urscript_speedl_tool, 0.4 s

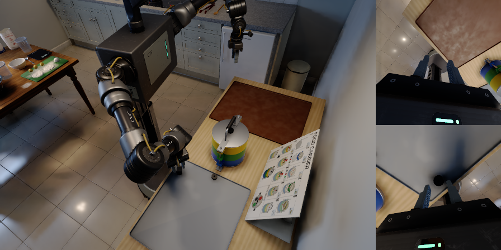R -116 954 560, -1 100 0, -90 0 -44, 40. L 231 721 1160, 0 100 0, 10 0 -99, 45. Base. Camera 1013, -5 75 66, 100 7 0

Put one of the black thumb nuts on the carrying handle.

speedl(in_tool([0.001, 0.001, 0.067, 0.00, 0.00, 0.00]), a=5) # right
rq_move(153) # right
speedl(in_tool([0.000, 0.000, 0.000, 0.00, 0.00, 0.00]), a=5) # left
rq_move(151) # left
set_base([0.000, 0.000, 0.000])
